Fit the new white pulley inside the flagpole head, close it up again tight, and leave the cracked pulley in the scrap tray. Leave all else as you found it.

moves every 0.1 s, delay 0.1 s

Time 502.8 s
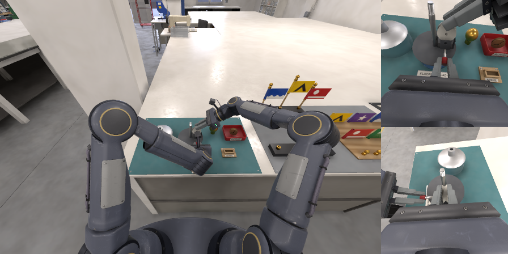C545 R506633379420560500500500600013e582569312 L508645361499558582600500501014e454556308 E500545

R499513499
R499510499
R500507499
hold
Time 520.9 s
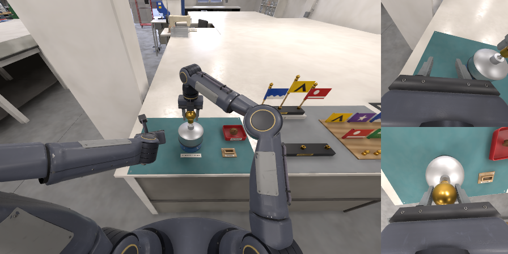C545 R500618379500600500600500495053e551570321 L456619357482557580598500521056e423539265 E500545

L501499499
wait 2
R500500499
R500501499
R500503498
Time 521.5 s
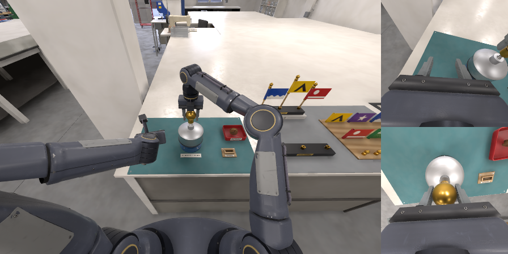C545 R500618379500600500600500495053e551570321 L456619357482557580598500521056e423539265 E500545

R501504498
R501504499
R501504499
R500505499
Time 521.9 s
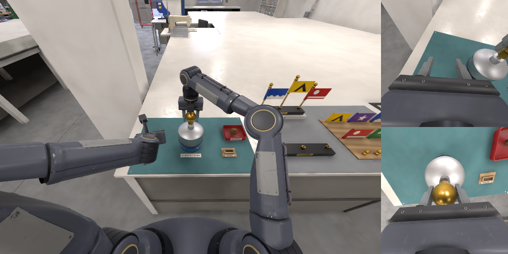C545 R500620379500600500600500495053e552570321 L456619357482557580598500521056e423539265 E500545

R500505499
hold
hold
R500500499500523500500
